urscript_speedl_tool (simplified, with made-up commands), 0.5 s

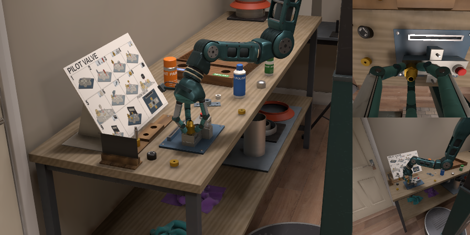R 19 720 1558, 0 100 -1, 79 1 62, 28, tips 0 -23 152, 19 11 152, -19 11 152. Base. Camera 1636, -1 40 91, 100 3 0

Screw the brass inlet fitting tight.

speedl(in_tool([0.001, 0.001, 0.000, -0.02, 0.00, -0.65]), a=5)
rq_move(198)
set_thumb([0.000, -0.025, 0.007])
set_index([0.028, 0.018, 0.011])
set_middle([-0.028, 0.018, 0.011])
set_base([0.000, 0.000, 0.000])
